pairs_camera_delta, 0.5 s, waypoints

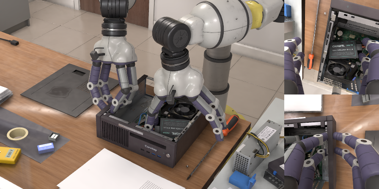R -99 36 1489, -3 98 20, -84 -13 52, 9, tips 28 -20 234, 29 15 232, -29 19 232, -29 -7 232. L 141 107 1416, 17 83 53, -94 -3 35, 202, tips 30 115 235, 29 -115 234, -29 -116 235, -29 115 234. Camera 930, 2 -84 -55

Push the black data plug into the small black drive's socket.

R: position x=+0 y=+0 z=-1 rotation rx=-0.9 ry=+0.6 rz=-0.3 grip=-9 thumb thumb_x=+0 thumb_y=+31 thumb_z=-16 index index_x=+1 index_y=-39 index_z=-22 middle middle_x=+1 middle_y=-38 middle_z=-20 ring ring_x=+1 ring_y=+31 ring_z=-17 | L: position x=+0 y=-2 z=+2 rotation rx=+0.1 ry=+0.5 rz=+0.2 grip=-1 thumb thumb_x=+0 thumb_y=-1 thumb_z=-1 index index_x=+0 index_y=+0 index_z=+0 middle middle_x=+0 middle_y=+0 middle_z=+0 ring ring_x=+0 ring_y=-2 ring_z=+1
